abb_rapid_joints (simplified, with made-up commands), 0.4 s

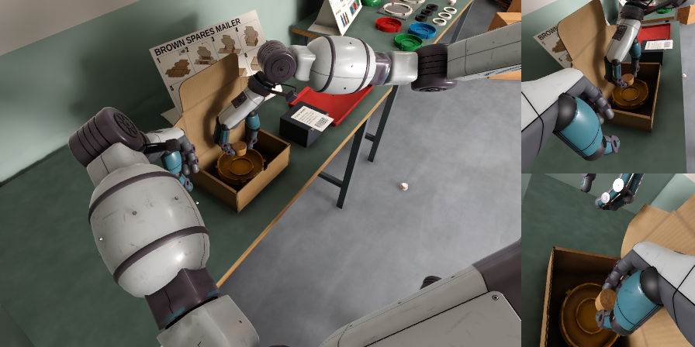R joints 57 24 -54 91 54 -65 -9, 698 51 888, -1 0 -100, 53 85 -1, 31, tips 22 30 153, 29 83 154, 6 80 154. L joints 46 42 -25 91 81 -82 -26, 674 256 965, -22 -16 -96, -59 81 0, 32, tips 21 -32 153, 30 -84 155, 6 -84 155. Torso joints 543. Base. Camera 228 577 1540, 41 -54 -74, -80 -60 0
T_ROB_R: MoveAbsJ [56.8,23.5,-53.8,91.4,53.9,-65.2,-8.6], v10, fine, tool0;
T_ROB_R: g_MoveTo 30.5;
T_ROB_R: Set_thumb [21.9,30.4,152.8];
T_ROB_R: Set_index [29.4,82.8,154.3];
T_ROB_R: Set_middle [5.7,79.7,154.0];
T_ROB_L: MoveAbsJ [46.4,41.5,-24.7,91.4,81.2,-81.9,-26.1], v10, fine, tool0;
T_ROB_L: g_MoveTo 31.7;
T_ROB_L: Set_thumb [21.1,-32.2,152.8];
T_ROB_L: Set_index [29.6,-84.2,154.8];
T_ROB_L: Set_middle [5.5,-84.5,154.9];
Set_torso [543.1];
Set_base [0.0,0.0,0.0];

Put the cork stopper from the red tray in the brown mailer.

T_ROB_R: MoveAbsJ [54.3,22.6,-54.5,87.1,52.9,-60.3,-11.9], v150, fine, tool0;
T_ROB_R: g_MoveTo 15.5;
T_ROB_R: Set_thumb [21.9,41.3,150.8];
T_ROB_R: Set_index [29.4,74.8,152.3];
T_ROB_R: Set_middle [5.8,76.7,153.0];
T_ROB_L: g_MoveTo 31.9;
T_ROB_L: Set_thumb [21.1,-32.0,152.8];
T_ROB_L: Set_index [29.6,-84.4,154.5];
T_ROB_L: Set_middle [5.5,-84.4,154.9];
Set_base [-0.1,0.0,0.0];
